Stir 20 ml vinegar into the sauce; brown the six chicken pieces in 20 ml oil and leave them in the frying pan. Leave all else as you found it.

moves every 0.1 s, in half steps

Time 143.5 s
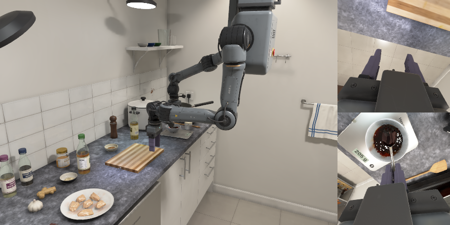C516 R517646730510599509429501571009e569542696 L486642572499600500535500594055e568587536

R505498544
R528502536
R541502530
R550502512
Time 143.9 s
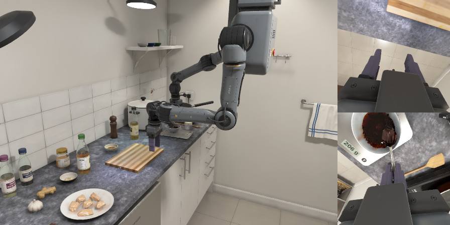C516 R522646738510599510429500571009e571542698 L486642572499600500535500594055e568588536

R550502489498500499500
R541500468e566508542
R523498455
R501500450
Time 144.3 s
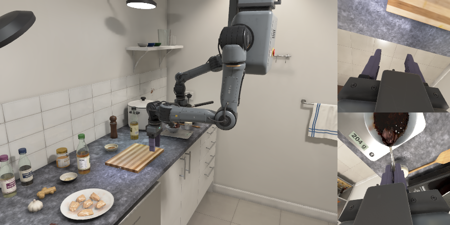C516 R530646734510599510429500571009e586544708 L486642572500600500535500594055e568587536

R481500452
R461500467
R454500488
R463498516
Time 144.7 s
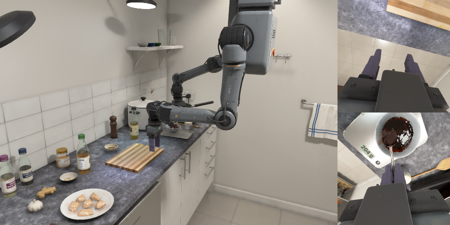C516 R523646725510599510429501571009e580545704 L486642572499600500535500594055e568587536

R483498534
R505500532
R519500520
R516500509
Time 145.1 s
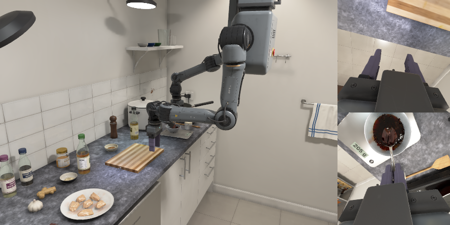C516 R523646731510599510429500571009e577544703 L486642572499600500535500594055e568587536

hold
hold
hold
hold
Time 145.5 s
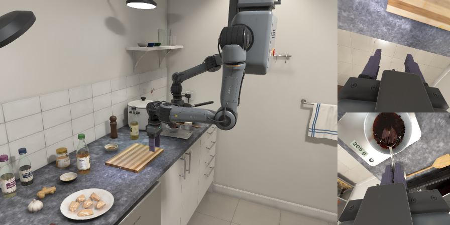C516 R524646732510599510429500571009e578544703 L486642572499600500535500594055e568587536

hold
R500488500499500502500
R502474501498500503500
R502468504495500504500
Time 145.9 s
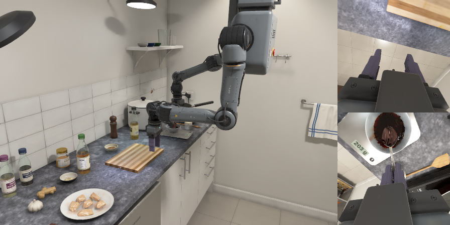C516 R524644731509599509429500571009e581543706 L486642571499600500535500594055e568587536

R503470502495500504500
R505470503491500508500
R509472508486500513500
R514478515480502519500
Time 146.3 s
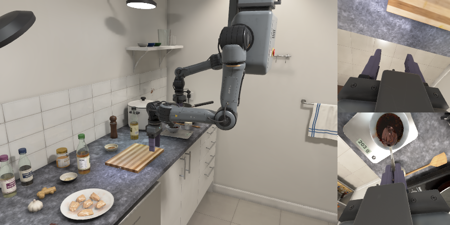C516 R525637732504600504429500571009e588541712 L486642571499600500535500594055e568587536

R516484516475502525500
R520486518474500526500
R517486519474500529500
R513486517474500529500
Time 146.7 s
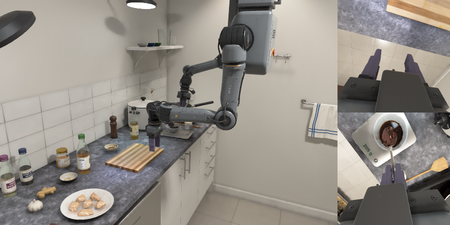C516 R529633736483597483430500571009e602540717 L486642572499600500535500594055e568587536

R514486515474500526500
R512486511476500523500
R508486509479500520500
R506492506489500512500
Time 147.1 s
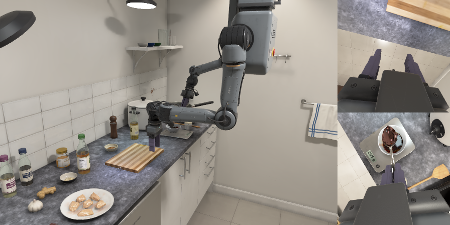C516 R531630739466588466430500571009e606540718 L486642572499600500535500594055e568587536

hold
hold
R500500500500500500500
hold
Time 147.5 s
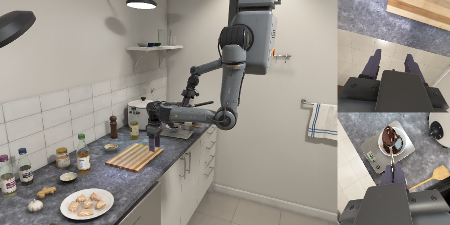C516 R532630739464587465430500571009e606540719 L486642572499600500535500594055e568587536

hold
R485504473499508502500
R469508446497518505500
R458512424498524508500
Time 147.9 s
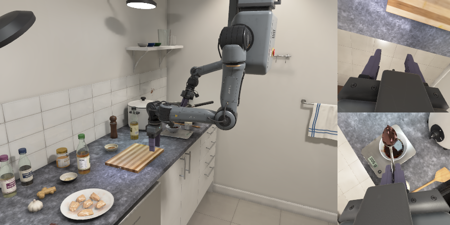C516 R529631736462586466433500574009e612543718 L486642572499600500535500594055e568587536

R451512412500528509500
R446510405499532511500
R447510403496532511500e532538477
R447512403497532510500
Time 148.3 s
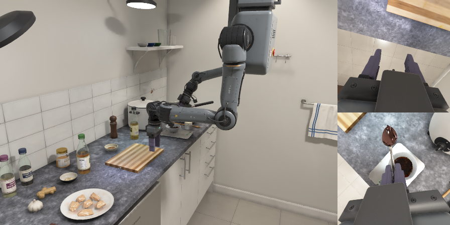C516 R517634713449582476454497589009e621552713 L486642572500600500535500594055e568587536

R446512405497532510500
R447512406497532510500
R447512406499532511500
R447512406499532511500
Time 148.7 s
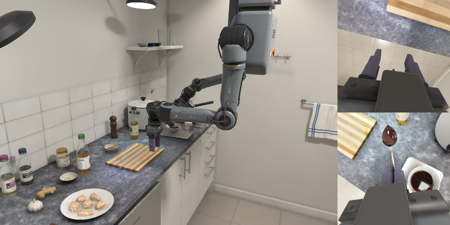C516 R505636692438578489477496597009e621563704 L486642572499600500535500594055e568587536

R448512404499530511500
R450512405500530509500
R450512405498532508500e465546432
R450512405497532510500
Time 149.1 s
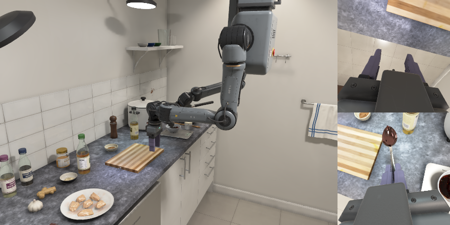C516 R494639671433574503502497600009e616574689 L486642572499600500535500594055e568587536

R448512409499530511500
R449512407500530509500
R450512410500530509500
R457510421500526509500
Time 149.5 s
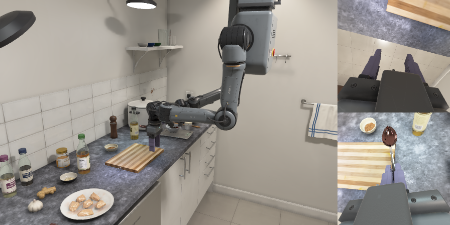C516 R483642651430569518525500597009e603581671 L486642572499600500535500594055e568588536

R467506440501520507500e443500438
R483502470501512503500
R493500492
hold
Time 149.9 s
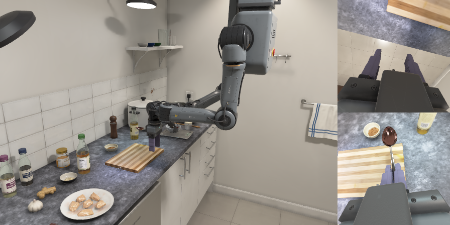C516 R478642643431567526535501594009e595581662 L486642571499600500535500594055e568587536

hold
hold
B500503500
B501509500
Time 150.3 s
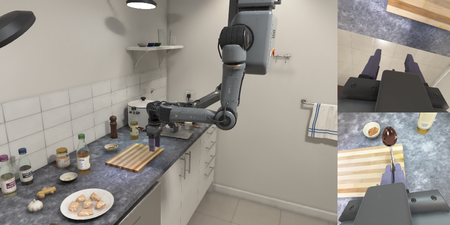C516 R478643643431567526535500594009e595581661 L486642571499600500535500594055e568587536

B501519500
B502529500
B503539501
B503547501
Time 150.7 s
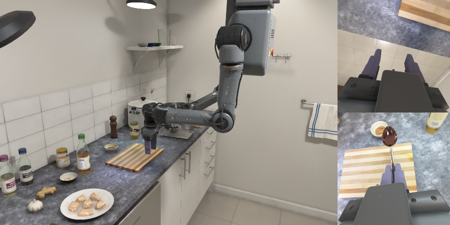C516 R473643632430567525535501594009e589581651 L480642561499600500535500594055e562587525

B503553501
B504558500
B504563500
B504566501
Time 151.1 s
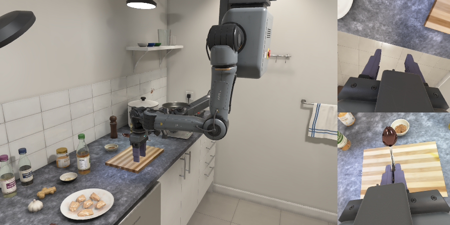C516 R460643610430567525535501594009e577581629 L467642538499600500535500594055e550587503

B504567501
B505566501
B505564501
B504561500
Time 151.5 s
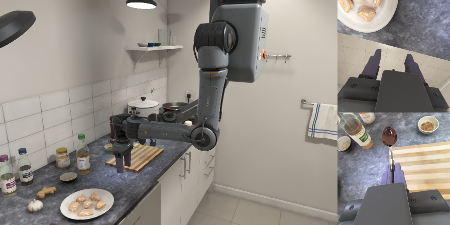C516 R445643583430567525534501594009e562581603 L453642512499600500535500594055e536587477

B503556500
B503549501
B503542501
B503534500
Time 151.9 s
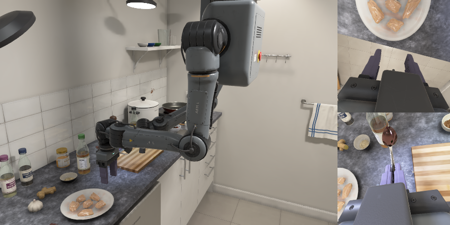C516 R434643563430567525534501594009e551581583 L442642492499600500535500594055e525587457

B502524500
B501514500
hold
hold
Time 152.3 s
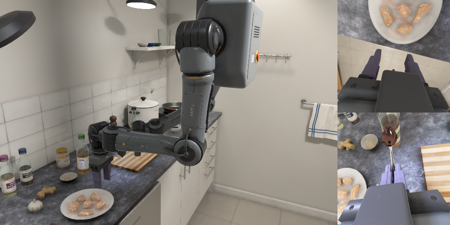C516 R431643556430567525534501594009e547581577 L439642485499600500535500594055e521587451

R501504503 B500500500
R502520501
R500542500
R502566505
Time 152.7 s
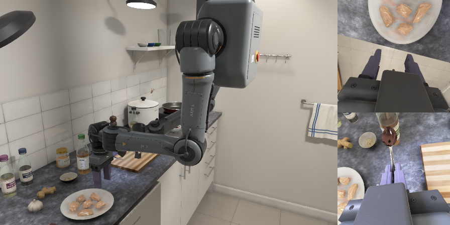C516 R431647557430567525534500594009e547581575 L439642486499600500535500594055e521587451

R503580506
R504584505
R503580506500502500500
R502562505
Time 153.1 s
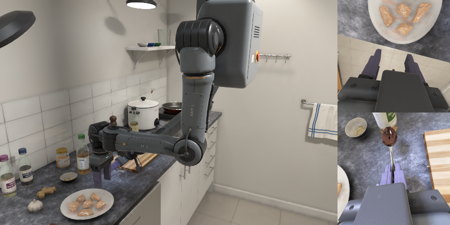C516 R431666559430567525535501594009e541580566 L439642486499600500535500594055e521587451

R501546503
R502538501
R501530498
R498516499
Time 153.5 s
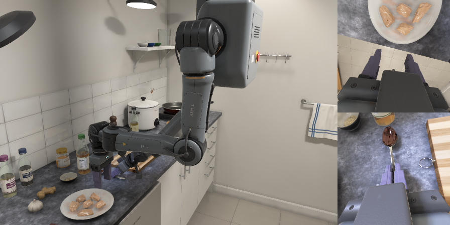C516 R432674559430567526535501594009e534577558 L439642486499600500535500594055e521587451

hold
R502500501
hold
hold
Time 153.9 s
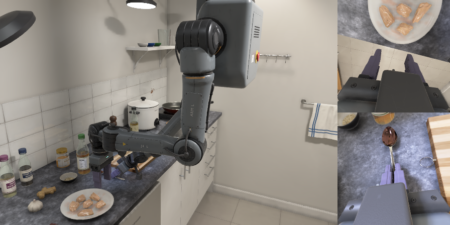C516 R432675559431567526535501594009e533576557 L439642486499600500535500594055e521587451

R500500500500500500521
hold
hold
hold
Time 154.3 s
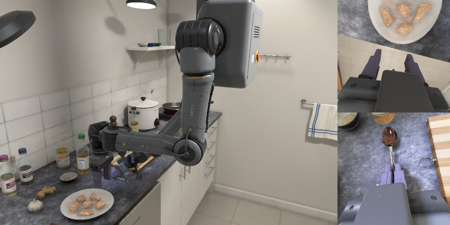C516 R432675559431567526535501594009e533576557 L439642486499600500535500594055e521587451

hold
hold
hold
hold
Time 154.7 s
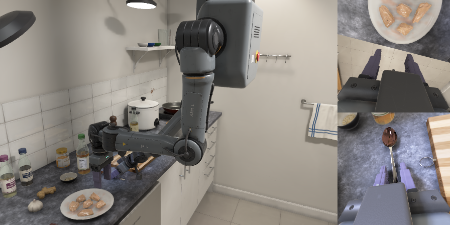C516 R432675559431567526535501594030e533576557 L439642486499600500535500594055e521587451

R500496500
R504478498
R511458497
R522444501499500497500e563524568
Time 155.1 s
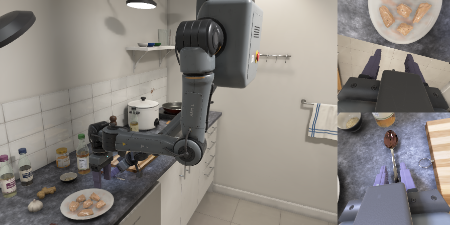C516 R433670558431567526535501594030e540580562 L439642486499600500535500594055e521587451

R533434507498500495500e566518574
R548434520496500491500e572514575
R566442537494502483500
R577448550491504479500
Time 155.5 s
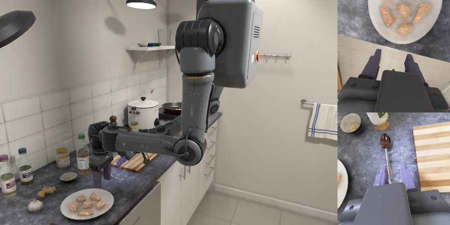C516 R441658561435572524535500594030e556583579 L439642486499600500535500594055e521587451

R580448554489504478500
R580448554490504476500
R580448554490502476500
R581448552490502476500
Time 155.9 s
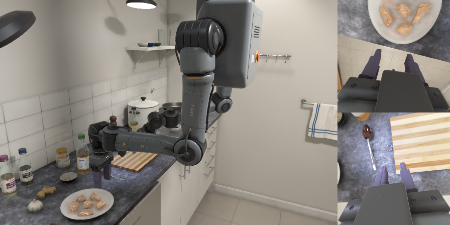C516 R461645574451585519538501593030e574582588 L439642486499600500535500594055e521587451

R581448552490504476500
R578448553490504476500
R580448554490504476500
R575456549491504479500
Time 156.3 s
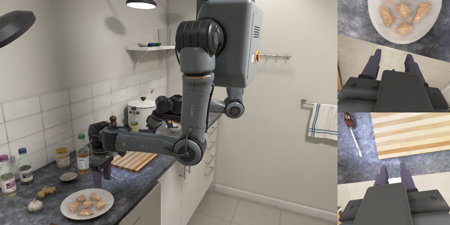C516 R479632586467593514540501592030e587586572 L439642486500600500535500594055e521587451

R564466541492504482500
R544478527496504486500
R519492511
R505500503
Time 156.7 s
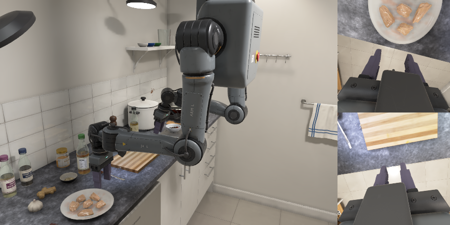C516 R489627592476596511542500591030e585587555 L439642486499600500535500594055e521587451

R501502498498500499500
hold
hold
B500499500
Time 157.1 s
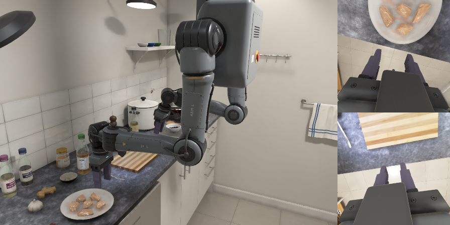C516 R489627592476597511542500591030e584587555 L439642486499600500535500594055e521587451

B501495499
B503490498
B504485497
B506480497
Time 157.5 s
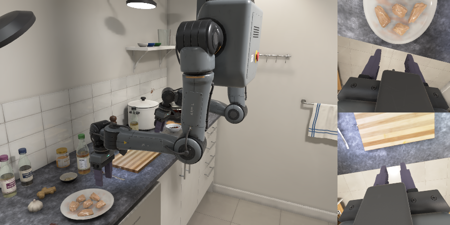C516 R490627596476597511542500591030e585587559 L439642490499600500535500594055e522587455

B507476496
B508471495
B509466494
B510461493
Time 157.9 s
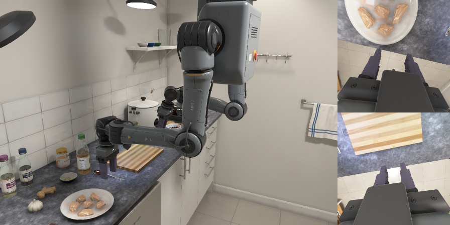C516 R493627607476597511543500590030e588587571 L441642502499600500536500593055e524587469

B511458492
B513454492
B514450491
B514446490
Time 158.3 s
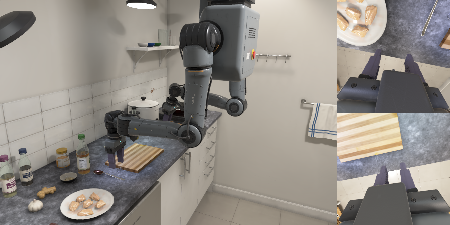C516 R500627632477597512546500589030e594587591 L445642529499600500539500592055e526587490

B515444490
B516441490
B516438489
B517436488
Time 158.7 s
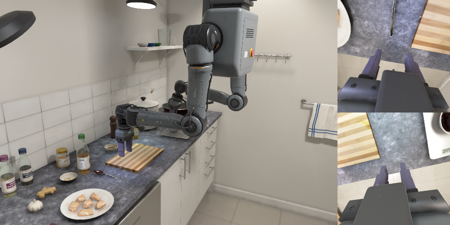C516 R510627661477597512549500587030e602587617 L451642559499600500542500591055e531587518

B518434488
B518432488
B518431488
B518430488
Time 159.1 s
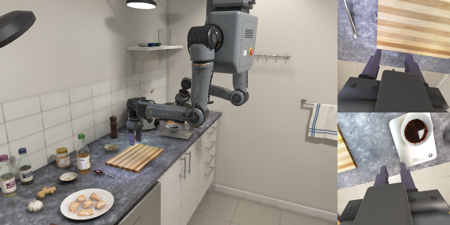C516 R522627693478597513552500585030e612587645 L460642594499600500545500589055e538587549

B519429487
B519429487
B519430488
B518431488
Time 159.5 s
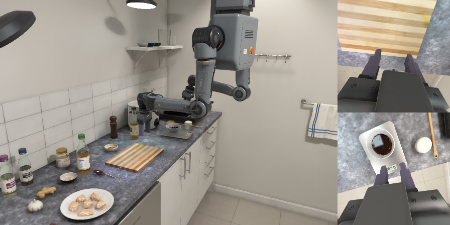C516 R535627726478597514555500583030e623587675 L469642629499600500549500587055e546587582

B518431488
R500500500 B518432488
B518434488
B517437488
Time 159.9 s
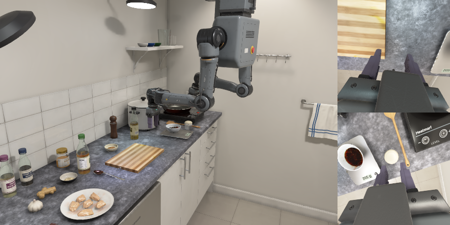C516 R550627758479597515558500581030e636587703 L480642664499600500552500585055e555587613

B516440489
B515442490
B515444490
B514447490
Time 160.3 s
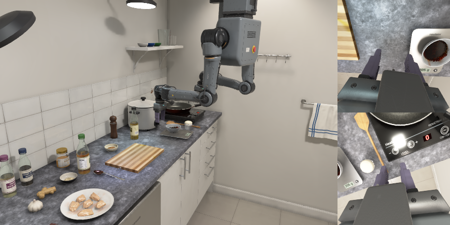C516 R563627785479597516561500579030e647587727 L490642692499600500555500584055e563587640

B513451491
B512456492
B511460493
B510464494
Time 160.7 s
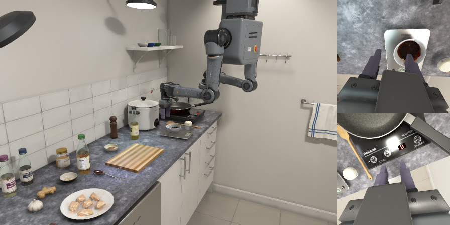C516 R573627803480597516563500578030e657587745 L498642713499600500557500582055e570587660

B509468495
B507472495
B506477496
B505482497
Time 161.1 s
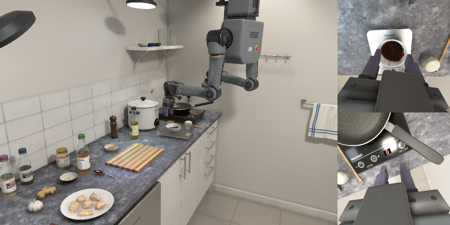C516 R581627818480597517564500577030e663587757 L505642729500600500558500581055e575587673

B504487497
B502492498
hold
hold
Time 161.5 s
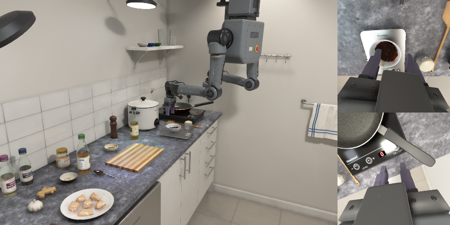C516 R583627822480597517565500576030e665587760 L507642733499600500559500581055e577587677

hold
hold
hold
R491486511507498508500 L510508503495498509485
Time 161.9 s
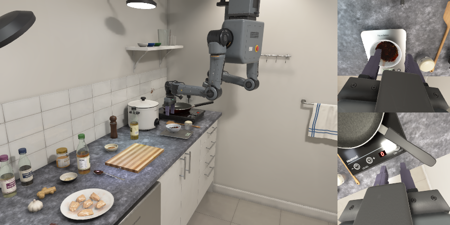C516 R583627821480597517565500576030e665587760 L506642733499600500559500581055e577587677

R483472522513496517500 L522518506489494519500
R479460534520496525500 L535528508484492528500
R472450542523494532500 L544534511481490533500
R470446545525494533500 L549538511481490533500
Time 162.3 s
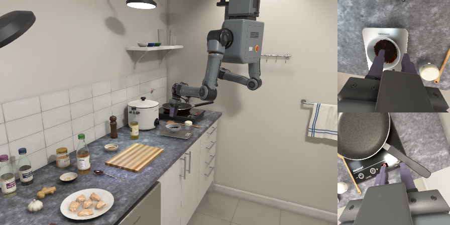C516 R578619828463588529562501579030e673586766 L514648735480597488552521583040e562585660

R469446542525494533500 L546536508482492531500
R478454536523494529500 L540530506484492528500
R483464527517496523500 L529522505489494524500
R489478515511498513500 L517512503493496512500
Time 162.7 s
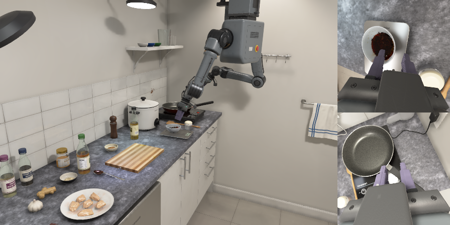C516 R573609836444573540559500581030e684583776 L522655736460588475540541582040e544580663

R495492504
hold
hold
L497512498
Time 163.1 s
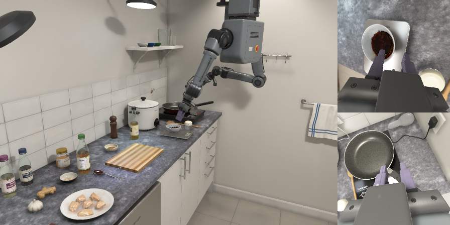C516 R573608837443571542558500581030e685582777 L523655736459588474538542582040e544580664

L492524493500502500500
R500500500 L489530491
L487530490
L489530491
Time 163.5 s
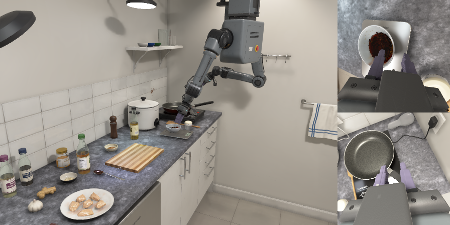C516 R573608837443571542558500581030e685582777 L520661734459587474539543582040e543580664

L491526492
L494514494
L498504499
hold
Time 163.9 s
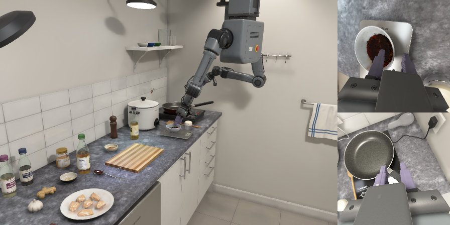C516 R573608837443571542558500581030e685582777 L519665733459587474539542582040e543580665

hold
L500500500502500501460
hold
hold
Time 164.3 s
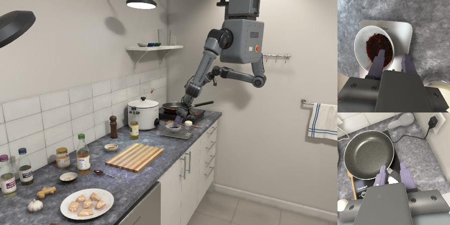C516 R573608837443571542558500581030e685582777 L519665733459588475539542582040e543580664

hold
hold
hold
hold
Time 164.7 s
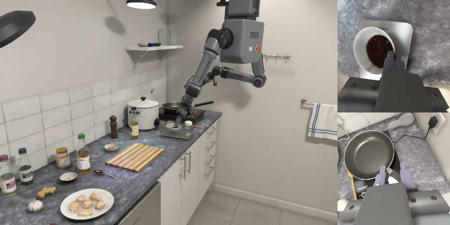C516 R573608837443571542558500581030e685582777 L519665733459587475539542582005e543580664

hold
L500498500
L499482497
L496468491
